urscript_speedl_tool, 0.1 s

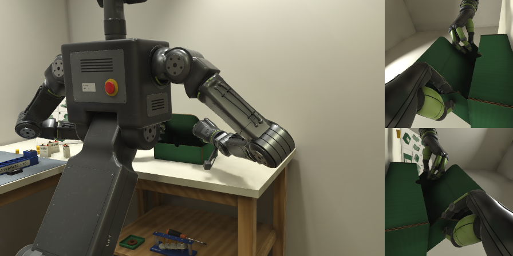R 34 270 1298, 5 28 96, -79 -57 21, 0, tips 13 37 123, 25 47 123, 6 56 125, -10 43 56, -22 42 51. L -138 271 1389, 77 28 57, -62 57 54, 0, tips 12 -36 123, 19 -48 124, 5 -55 123, -10 -43 56, -22 -42 51. Base. Camera 1184, 0 18 98, 100 3 0

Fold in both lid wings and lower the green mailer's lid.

speedl(in_tool([0.006, -0.004, 0.002, -0.02, -0.01, -0.03]), a=5) # right
rq_move(255) # right
set_thumb([0.011, 0.004, -0.007]) # right
set_index([0.000, 0.000, 0.000]) # right
set_middle([0.000, 0.000, 0.000]) # right
set_ring([0.000, 0.000, 0.000]) # right
set_little([0.000, 0.000, 0.000]) # right
speedl(in_tool([0.007, 0.004, 0.001, 0.05, -0.01, 0.07]), a=5) # left
rq_move(255) # left
set_thumb([0.000, 0.000, 0.000]) # left
set_index([0.000, 0.000, 0.000]) # left
set_middle([0.000, 0.000, 0.000]) # left
set_ring([0.000, 0.000, 0.000]) # left
set_little([0.000, 0.000, 0.000]) # left
set_base([0.000, 0.000, 0.00])
